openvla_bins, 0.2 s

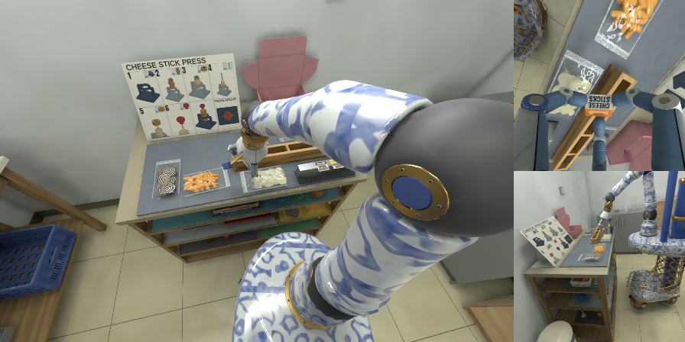R -26 -35 658, -12 30 95, -21 -94 27, 38, tips 0 -27 133, 23 14 133, -23 13 133. Base. Camera 1437, 0 -58 -82

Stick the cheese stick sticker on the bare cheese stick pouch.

84 134 130 103 149 153 41 128 128 127 127 127 127 128 128 128 128 128 128
